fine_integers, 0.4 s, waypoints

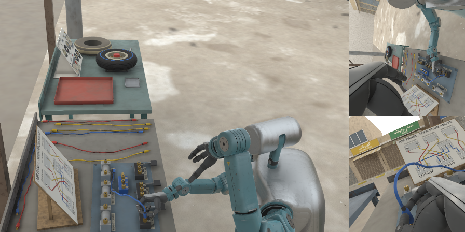R 572 12 914, 20 89 -41, 98 -17 11, 2, tips 18 35 106, 18 58 108, 6 45 63. L 387 277 1392, 58 5 -81, 0 100 6, 96, tips 15 12 123, 21 -106 124, 4 -106 125. Base. Camera 389 1307 2153, 6 -87 -49, -99 -10 7
57227,1161,91351,-16388,-14811,-11735,202,1800,3486,10621,1830,5835,10756,632,4543,6289,38725,27662,139237,280,25176,785,9600,1520,1200,12309,2118,-10572,12422,408,-10627,12528,0,0,0

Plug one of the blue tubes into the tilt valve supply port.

57225,1135,91164,-16404,-14814,-11713,0,1801,4888,9819,2132,4430,9848,634,4541,6299,38760,27648,139202,279,25179,786,9600,1520,1200,12309,2118,-10572,12422,408,-10627,12528,24,-16,0
